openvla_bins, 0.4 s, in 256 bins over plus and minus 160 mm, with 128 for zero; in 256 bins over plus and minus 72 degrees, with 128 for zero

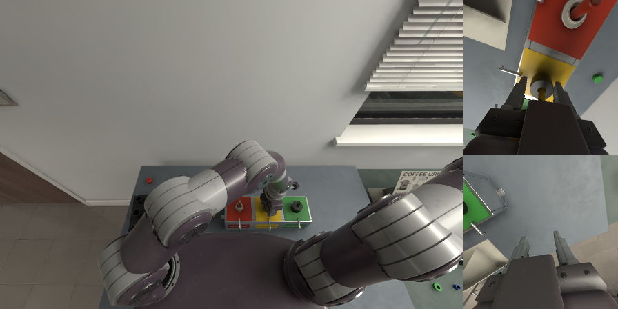R 437 297 710, 1 57 82, 96 22 -16, 52. L 155 217 837, 0 58 81, -17 -80 57, 55. Base. Head 0 55. Camera 1736, 0 -57 -82

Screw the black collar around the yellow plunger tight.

128 128 128 128 128 128 141 128 128 128 128 122 119 149 128 128 128 128 128
